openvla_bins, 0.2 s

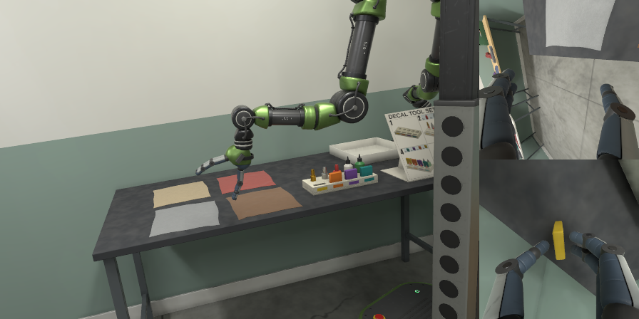R 984 -121 1868, 12 96 24, -90 0 44, 31, tips 0 -24 146, 12 24 147, -12 24 147. L -73 79 1189, -62 77 15, 78 59 21, 126, tips 0 75 145, 12 -74 147, -12 -74 147. Base. Camera 1331, -12 -96 -25

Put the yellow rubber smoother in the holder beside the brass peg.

129 134 129 128 128 128 61 128 128 128 128 128 128 128 127 128 128 128 128 128 128 128 255 128 128 128 128 128 128 128 128 128 128 128 128
